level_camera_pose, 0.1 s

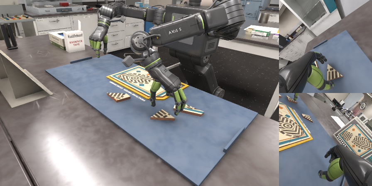R -195 316 976, 0 100 -1, -37 -1 -93, 30, tips 15 15 125, 15 78 125, 6 44 74, -10 40 66, -22 39 60. L 94 345 520, 2 100 -1, -86 3 50, 70, tips 15 -4 124, 23 -90 126, 6 -89 125, -10 -40 66, -22 -39 60. Base. Camera 399, 1 49 87, 100 -2 0
R451579494500600499463499407030t500500500i500500500m500500500r500500500l500500500 L524586380502600499414503550070t500500500i500500500m500500500r500500500l500500500 B500500500

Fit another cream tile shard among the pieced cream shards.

Ri500499500 L523587380502600499414503550071t499501500r500501500l500500501
